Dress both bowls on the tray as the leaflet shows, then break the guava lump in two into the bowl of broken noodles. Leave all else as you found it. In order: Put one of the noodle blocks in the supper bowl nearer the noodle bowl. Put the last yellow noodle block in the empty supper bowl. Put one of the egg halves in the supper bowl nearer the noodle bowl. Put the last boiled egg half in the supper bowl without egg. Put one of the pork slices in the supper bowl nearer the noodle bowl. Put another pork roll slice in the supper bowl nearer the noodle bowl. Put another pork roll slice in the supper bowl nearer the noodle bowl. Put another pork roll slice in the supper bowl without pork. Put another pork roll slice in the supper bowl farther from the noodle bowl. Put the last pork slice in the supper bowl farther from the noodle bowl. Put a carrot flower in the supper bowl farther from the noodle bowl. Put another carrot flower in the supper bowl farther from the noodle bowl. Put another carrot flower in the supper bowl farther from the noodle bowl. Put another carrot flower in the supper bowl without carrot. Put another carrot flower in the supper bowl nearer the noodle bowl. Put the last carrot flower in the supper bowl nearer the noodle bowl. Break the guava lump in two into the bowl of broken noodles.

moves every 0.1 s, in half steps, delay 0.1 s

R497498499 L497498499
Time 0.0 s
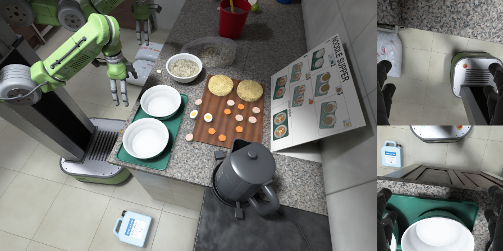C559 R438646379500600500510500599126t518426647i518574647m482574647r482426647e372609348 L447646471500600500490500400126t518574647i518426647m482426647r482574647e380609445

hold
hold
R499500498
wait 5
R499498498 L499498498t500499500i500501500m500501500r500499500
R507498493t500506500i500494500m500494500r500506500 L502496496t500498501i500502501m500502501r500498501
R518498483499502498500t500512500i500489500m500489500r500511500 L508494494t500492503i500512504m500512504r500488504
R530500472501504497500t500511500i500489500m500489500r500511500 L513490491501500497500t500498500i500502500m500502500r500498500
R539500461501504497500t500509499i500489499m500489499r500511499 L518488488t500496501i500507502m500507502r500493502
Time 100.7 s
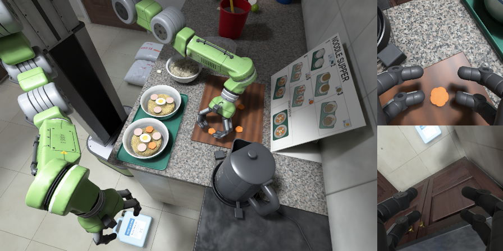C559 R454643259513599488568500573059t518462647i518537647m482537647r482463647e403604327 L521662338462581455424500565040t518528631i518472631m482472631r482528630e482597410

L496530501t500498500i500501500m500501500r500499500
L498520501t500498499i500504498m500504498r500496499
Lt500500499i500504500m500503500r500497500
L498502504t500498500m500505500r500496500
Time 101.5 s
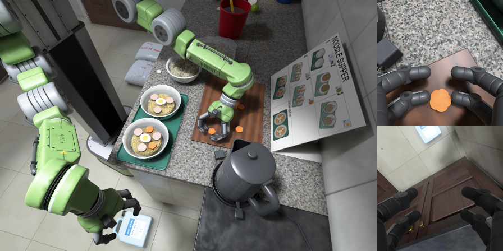C559 R454643259513599488568500573059t518462647i518537647m482537647r482463647e403604327 L521667337462581455424500565021t518519630i518482630m482480631r482522630e482598409

L495494503t500501499i500503498m500504498r500496498
L492482503500502500500t500498498i500506497m500508496r500492497
L483464500t500496498i500508496m500510496r500491496
L469452497500504500500
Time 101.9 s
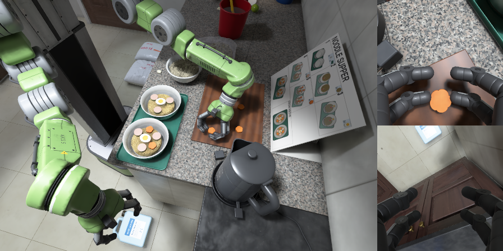C559 R454643259513599489568500573059t518462647i518537647m482537647r482463647e403604327 L520665337462581456424500565016t518518629i518486628m482481630r482521630e482598409

L448448495498512501500i500503499m500508497
L428450491498518501500
L412458488499520503500
L399468484499522503500i500499500m500506497
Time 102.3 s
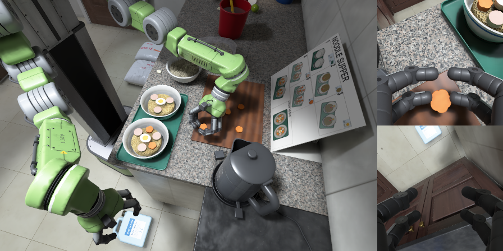C559 R454643259513599489568500573059t518462647i518537647m482537647r482463647e403604327 L508655335459581458430501571010t518516628i518490627m482483630r482520630e475598410

L395478482498524504500t500501502i500493504m500500501r500496501e456508492
L393486481499526506500e457510491
Re503508498 L391492482501526504500t500501502m500501501r500495501e479502490
L392498484499524503500r500495500e457506491
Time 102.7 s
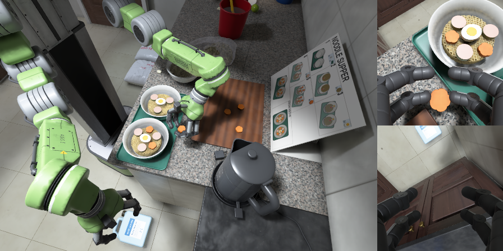C559 R454643259513599489568500573059t518462647i518537647m482537647r482463647e403604327 L486650332451580465442500582016t518517630i518485630m482481631r482520632e464600409

L391500482498524504500m500503500r500494499e457510491
L391500482498524504500m500504499e459510489
L394500483499524503500m500505499r500494498e462506487
L395504485499522503500m500506498r500494497e462508487
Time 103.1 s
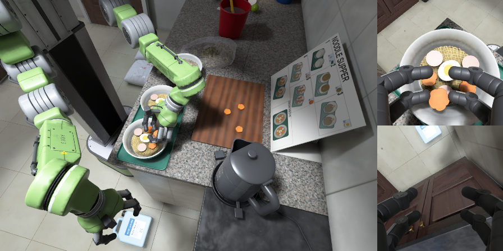C559 R454643259513599488568500573059t518462647i518537647m482537647r482463647e404605327 L464651328445579473457500590018t518517631i518483631m482480632r482519632e455602408

L405508485499516503500
L421516487499510503500m500507497
L452528494m500508497r500494497
L480534499m500508496r500494496
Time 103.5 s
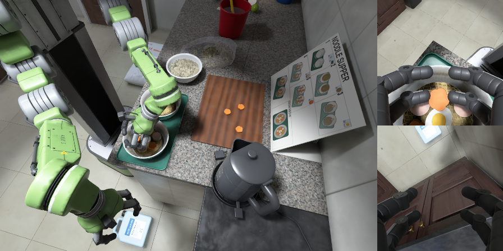C559 R454643259513599489568500573059t518462647i518537647m482537647r482463647e404605327 L446653324442579479467500594018t518517631i518483631m482480632r482518632e447604406

L497528502m500508496
L499518503m500509496r500493496
hold
Lm500509496r500492496
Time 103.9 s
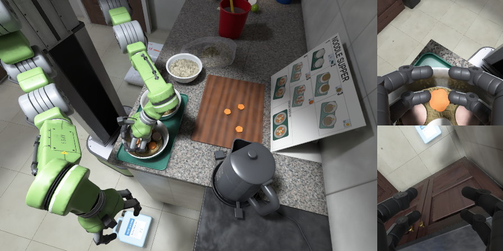C559 R454643259513599488568500573059t518462647i518537647m482537647r482463647e404605327 L445659324441578479467500594018t518517631i518483631m482481631r482519631e446607406

L499500503
hold
Lm500510495r500492496
hold
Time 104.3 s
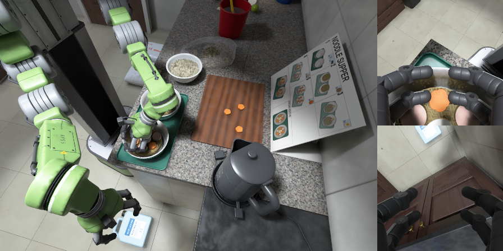C559 R454643259513599488568500573059t518462647i518537647m482537647r482463647e404605327 L445659324441578479467500594018t518517631i518483631m482481631r482519631e446607406

Lr500491496
Lm500510496
hold
Lt500504500i500496500m500507496r500494497
L499498503t500510500i500490500m500500497r500501497
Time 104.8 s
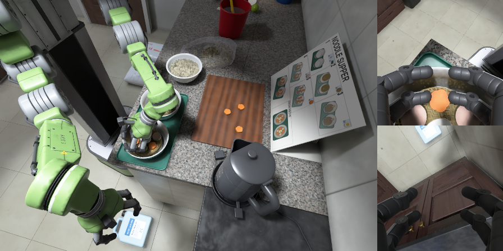C559 R454643259513599488568500573059t518462647i518537647m482537647r482463647e404605327 L445659324441578479466500594018t518517631i518483631m482482631r482519631e446607406

L499496503t500510500i500489500m500497497r500504497
L499494503m500495498r500505498
L499490503m500494499r500505499
L505480504m500494501r500505501
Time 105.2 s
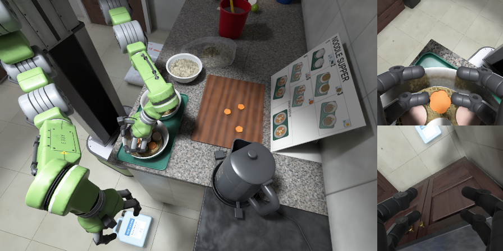C559 R454643259513599488568500573059t518462647i518537647m482537647r482463647e404605327 L445658324441578479467500594038t518527631i518473631m482478628r482523628e446607406

L515470504m500495502r500504502
L540470509500494500500
L565478514500488500500m500498502
L585484514500476500500r500501501
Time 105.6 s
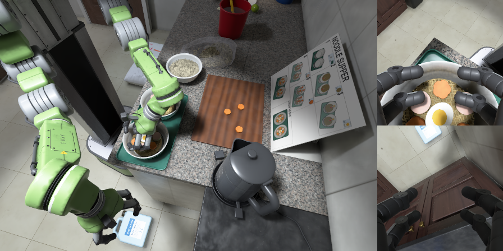C559 R454643259513599489568500573059t518462647i518537647m482537647r482463647e404605327 L451653325442578478464500593040t518528631i518472631m482473630r482527630e448604406

L593486516501468497500
L597490518501464497500
L599494517501464497500
L599498517502464499500
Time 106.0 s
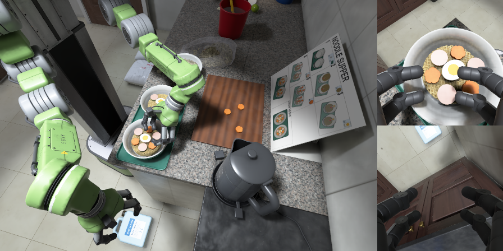C559 R454643259513599488568500573059t518462647i518537647m482537647r482463647e404605327 L471651328449579465444500583040t518528631i518472631m482472631r482528631e454603410

L599498517502462499500
L599498517499462498500
Re502498499 L599500517501464497500e532506512
L601498516501464497500
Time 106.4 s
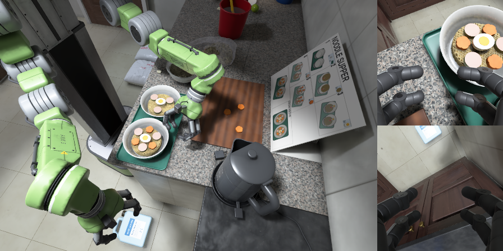C559 R454643259513599489568500573059t518462647i518537647m482537647r482463647e403605327 L489651330458579455426499567040t518528631i518472631m482472631r482528631e461602413

L601498516501462497500
L600498519501462497500
L598500520501462497500
L599500517501464497500
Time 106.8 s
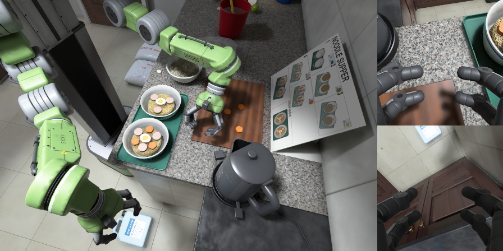C559 R454643259513599488568500573059t518462647i518537647m482537647r482463647e403604327 L514651333473580446410499543040t518528631i518472631m482472631r482528631e468602414

L599502517501464497500
L599508517501462497500
L597514518501462497500
L589520517502466499500
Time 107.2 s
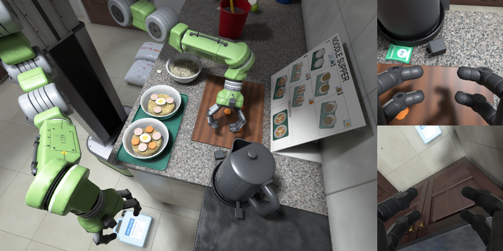C559 R454643259513599488568500573059t518462647i518537647m482537647r482463647e403604327 L535653336489580442402499518040t518528631i518472631m482472631r482528631e476599415

L576524516501472497500
L557528512501482497500
L540528509501490497500
L522522504
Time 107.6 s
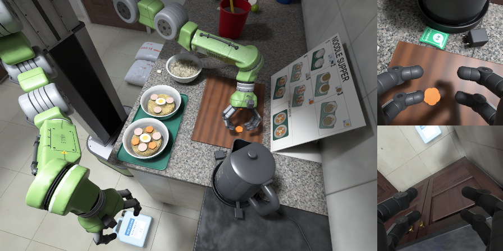C559 R454643259513599488568500573059t518462647i518537647m482537647r482463647e403604327 L551658339498581441400499502040t518528631i518472631m482472631r482528631e484596415

L507518503
hold
L497502502
hold
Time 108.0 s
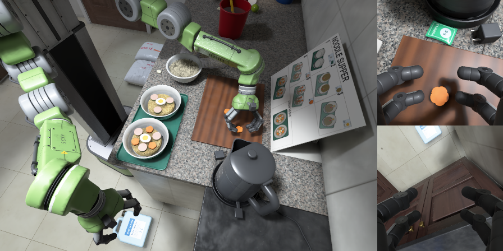C559 R454643259513599488568500573059t518462647i518537647m482537647r482463647e403604327 L553661339499581441400500501040t518528631i518472631m482472631r482528631e487595414

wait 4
L497496502
hold
L497498502
hold
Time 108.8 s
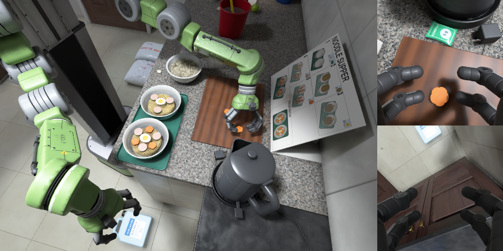C559 R454643259513599488568500573059t518462647i518537647m482537647r482463647e403604327 L553661339500581441400500501040t518528631i518472631m482472631r482528631e487596414

Lt500499500i500501500m500501500r500499500
L497508502t500494500i500506500m500506500r500494500
L497522499t500489500i500511500m500511500r500489500
L496528498t500498499i500503499m500503499r500497499
L497524499t500502500i500501500m500501500r500499500
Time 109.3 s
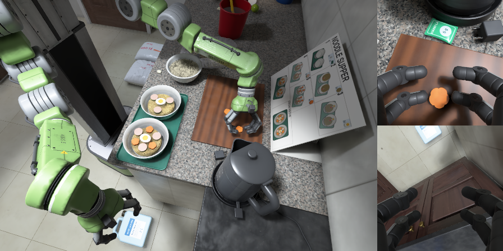C559 R454643259513599488568500573059t518462647i518537647m482537647r482463647e403604327 L552665339500581441400500501026t518520631i518478631m482478631r482521631e487596413

L497514502t500501500i500504500m500504500r500496500
Li500505500m500505500r500495500
L495502503t500495500
Lt500499500i500501500m500501500r500499500
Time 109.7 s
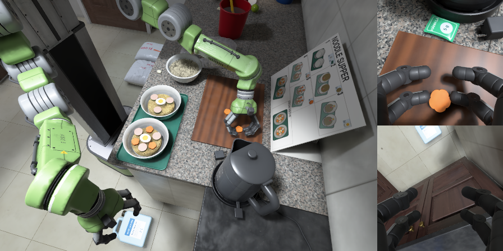C559 R454643259513599488568500573059t518462647i518537647m482537647r482463647e403604327 L553667339500581441400500501023t518521631i518482631m482480631r482521631e488596413

Lt500499499i500503498m500504498r500496498
Lt500497498i500506497m500508496r500492496
L495496503t500496497i500508496m500510495r500490495
L493486505t500496498i500505497m500509496r500491496
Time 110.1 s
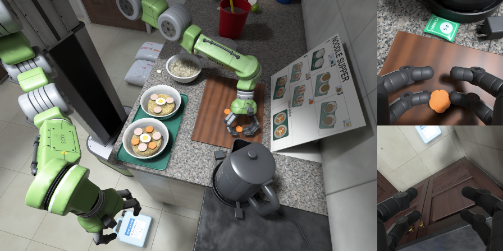C559 R454643259513599488568500573059t518462647i518537647m482537647r482463647e403604327 L553667338500581441400500501016t518518629i518486628m482481630r482520630e488596413

L487470506i500503499r500492497
L477456509498496501500
L459448514498488501500
L440450519498480501500t500501500i500499500
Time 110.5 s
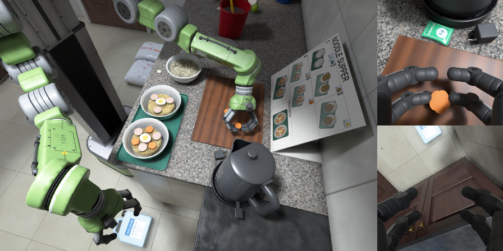C559 R454643259513599489568500573059t518462647i518537647m482537647r482463647e403604327 L550660340501581441400500498009t518515628i518490627m482481630r482519629e484598415

L424456523498472501500t500502503i500493504m500502501r500498501e405548538
L413464528497468499500e396554542
Re505506497 L404474529497468499500m500503501r500497501
L399486533498466501500r500496500
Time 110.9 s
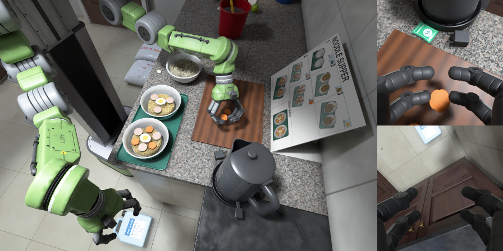C559 R454643259513599489568500573059t518462647i518537647m482537647r482463647e403604327 L534652345514580441402501478017t518517630i518484630m482480631r482520631e464608423

L399494533498466501500r500495499
L401496532498466501500m500505499
L399500533498466501500r500494498
L399500533498466501500m500506498
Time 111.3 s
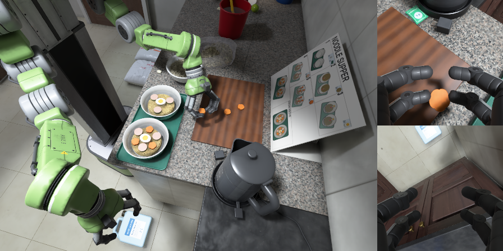C559 R454643259513599489568500573059t518462647i518537647m482537647r482463647e404605327 L514650351528579446411500454018t518517631i518483631m482480632r482519632e441615434

L399502533500466500500r500494498e424510562
Re502500499 L397504534500466500500m500507497r500493497e436514563
L403510532497472499500e451510563
L415514529497482499500m500508496
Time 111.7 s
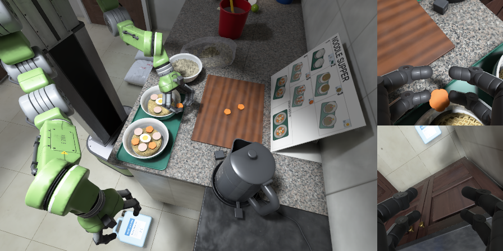C559 R454643259513599489568500573059t518462647i518537647m482537647r482463647e404605326 L493651358541578453425500434018t518517631i518483631m482481632r482519632e425617448

L437524521500490500500r500493497
L465534512m500508496r500492496
L488534503m500508496
L497526502
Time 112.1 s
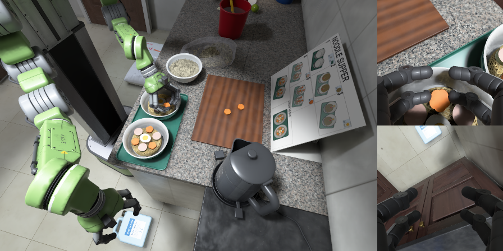C559 R454643259513599488568500573059t518462647i518537647m482537647r482463647e404605327 L482656362544578456429500430018t518517631i518483631m482481631r482519632e420618457

L499514503m500509496r500492496
hold
Lm500509496r500491496
Lr500491496
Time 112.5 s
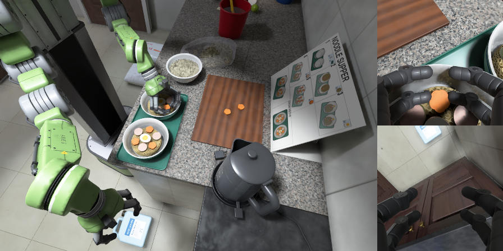C559 R454643259513599488568500573059t518462647i518537647m482537647r482463647e404605327 L482659362544578456429500430018t518517631i518483631m482481631r482519631e419618458

hold
Lm500510495
Lr500490495
L500500500
hold
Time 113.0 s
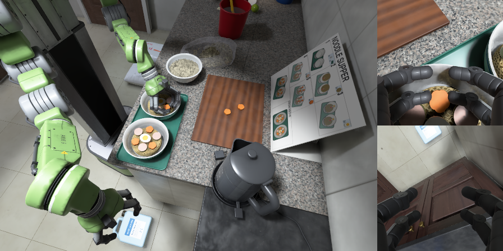C559 R454643259513599488568500573059t518462647i518537647m482537647r482463647e404605327 L482659362544578456429500430018t518517631i518483631m482482631r482518631e419618458

Lm500510495
L499500503
Lm500511495r500490495
Lt500503500i500496500m500507496r500493496
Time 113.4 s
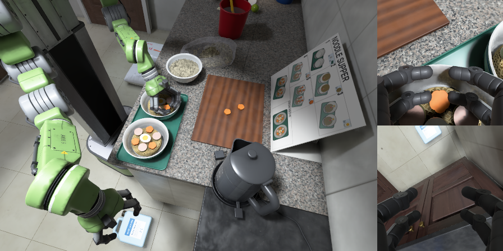C559 R454643259513599488568500573059t518462647i518537647m482537647r482463647e404605327 L482659362544578456429500430018t518517631i518483631m482482630r482518631e420619458

Lt500509500i500491500m500501496r500499496
L499496503t500510500i500489500m500497497r500503497
L498494501i500492500m500496498r500504498
L498490501m500495499r500505499
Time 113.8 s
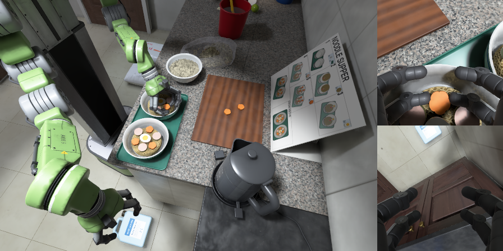C559 R454643259513599488568500573059t518462647i518537647m482537647r482463647e404605327 L482659362544578456429500430035t518526631i518475631m482480628r482520628e419619458

L501482502m500494501r500505501
L509472503m500495502r500505502
L532468505500504500500m500496503r500504503
L555470506500510500500
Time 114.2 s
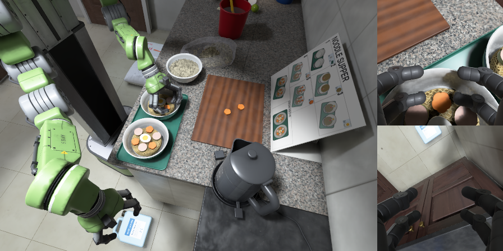C559 R454643259513599488568500573059t518462647i518537647m482537647r482463647e404605327 L484655362544578456429500430040t518528631i518472631m482474629r482526629e420618457

L576476508501520502500
L588480508501528502500
L593486509500532500500
L593490512500534500500
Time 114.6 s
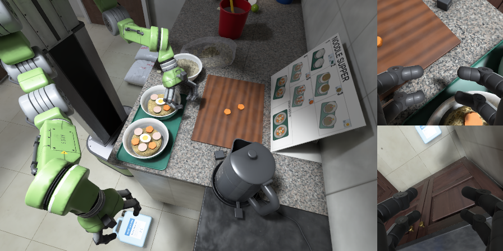C559 R454643259513599488568500573059t518462647i518537647m482537647r482463647e404605327 L500650363535579450418500442040t518528631i518472631m482472631r482528631e424617449

L593494512502534499500
L593496512502532499500
L593498512503532501500
L592498510503534501500
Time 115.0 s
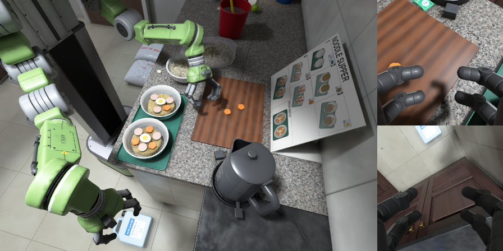C559 R454643259513599488568500573059t518462647i518537647m482537647r482463647e404605327 L519650364522579443407500464040t518528631i518472631m482472631r482528631e438616440

L592500510502534499500
L592504510500532500500
L593510512502532499500
L588516512502532499500
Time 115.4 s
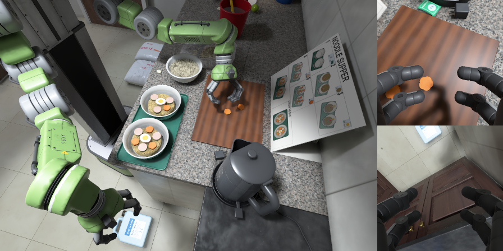C559 R454643259513599488568500573059t518462647i518537647m482537647r482463647e404605327 L538651366506580441401499488040t518528631i518472631m482472631r482528631e460610433

L580524511502528499500
L569528509501524497500
L551532507501514497500
L533532506501506497500
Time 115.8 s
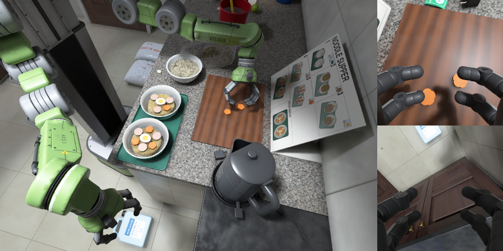C559 R454643259513599488568500573059t518462647i518537647m482537647r482463647e404605327 L554656368494580441400499509040t518528631i518472631m482472631r482528631e483600430

L517528503
L506518501
hold
hold
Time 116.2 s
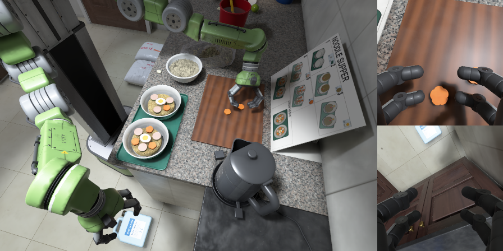C559 R454643259513599488568500573059t518462647i518537647m482537647r482463647e403605327 L558661368494581441401500510040t518528631i518472631m482472631r482528631e489598429

L498500501
L498500501
L498502501t500496500i500503500m500503500r500497500
L497514502t500493500i500509500m500508500r500491500
L497526502t500494500i500511500m500510500r500490500
